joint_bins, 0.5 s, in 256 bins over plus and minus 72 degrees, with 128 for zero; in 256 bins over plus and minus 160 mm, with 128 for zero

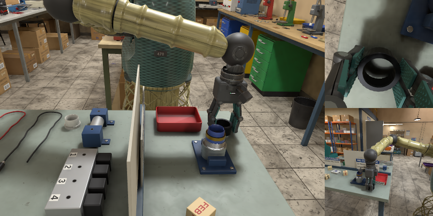R joints 105 10 76 95 104 78 -99, 679 177 890, 0 -1 -100, 2 -100 1, 56. Torso joints 545. Base. Camera 1298 -52 1270, -88 6 -46, 5 100 4

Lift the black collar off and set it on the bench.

127 128 128 128 127 127 128 174 128 128 128 128
